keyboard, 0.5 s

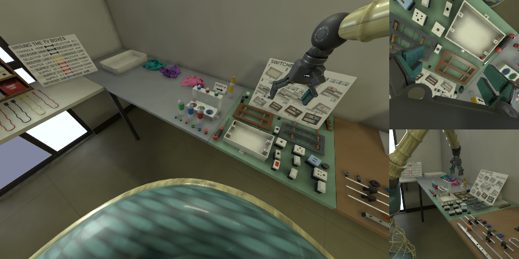R 389 342 447, 0 100 0, -95 0 31, 112. Base. Camera 602, 0 77 63, 100 0 0

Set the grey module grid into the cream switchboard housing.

> a1 w1 B 0 0 -0.8
